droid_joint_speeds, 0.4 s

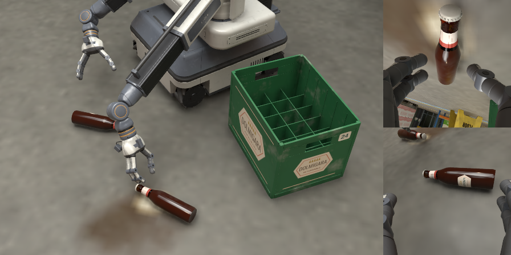R joints 7 60 58 70 -66 -9, 531 -18 162, 29 83 -47, 88 -43 -21, 126, tips 0 -75 146, 12 74 147, -12 74 147. L joints 21 69 209 -41 -64 27, 587 525 101, -6 60 -79, -87 -42 -26, 50, tips 0 34 146, 12 -33 147, -12 -33 147. Torso joints 11. Camera 987 1528 1436, -35 -60 -72, -86 52 -1

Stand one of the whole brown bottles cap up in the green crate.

[0.00, 0.00, 0.000, 0.00, 0.00, 0.00, 0.00, 0.000, 0.000, 0.000, 0.000, 0.000, 0.000, 0.000, 0.000, 0.000, 0.00, -0.06, 0.021, -0.03, 0.04, 0.07, 0.67, 0.000, -0.014, -0.003, 0.000, 0.011, -0.003, 0.000, 0.011, -0.003, 0.000]
